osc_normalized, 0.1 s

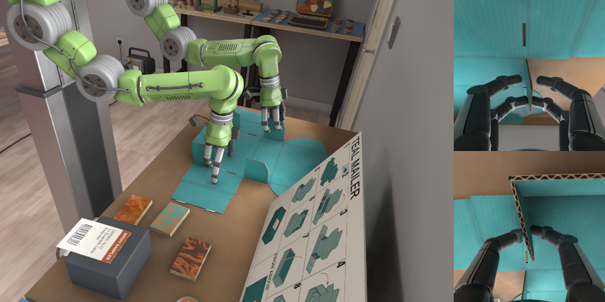R 469 -86 16, -3 1 -100, -1 100 1, 0, tips 15 -6 146, 18 8 143, -18 66 147, -18 -68 146. L 589 142 46, 26 0 -97, 0 100 0, 22, tips 19 18 136, 18 -19 139, -18 -8 134, -18 9 134. Base. Camera 709 -793 593, -24 78 -58, 94 33 6

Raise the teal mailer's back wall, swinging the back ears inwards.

[0.000, 0.000, 0.000, 0.000, 0.000, 0.000, 1.00, 0.000, 0.000, 0.000, 0.000, 0.000, 0.000, 0.000, 0.000, 0.000, 0.000, 0.000, 0.000, 0.000, 0.000, 0.000, 0.000, 0.000, 0.000, 0.55, 0.000, 0.006, 0.004, 0.000, -0.017, 0.010, 0.000, 0.013, -0.011, 0.000, -0.014, -0.010, 0.000, 0.000, 0.000]
